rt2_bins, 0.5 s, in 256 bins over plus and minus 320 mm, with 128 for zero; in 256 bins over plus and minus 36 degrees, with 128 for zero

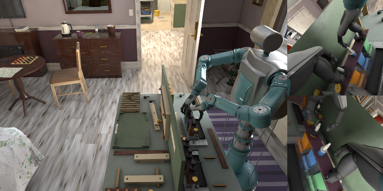R 493 11 137, 0 0 -100, 87 50 0, 72, tips 16 2 124, 21 89 126, 4 90 126. L 482 150 180, 0 -1 -100, -87 49 0, 50, tips 15 -14 124, 21 -79 126, 4 -79 125. Base. Camera 820 1215 1050, 1 -84 -54, -100 0 -2

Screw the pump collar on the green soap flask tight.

0 123 117 129 128 128 128 69 127 128 128 128 128 128 128 128 128 128 128 128 128 128 128 121 128 128 128 128 128 128 128 128 128 128 128 128
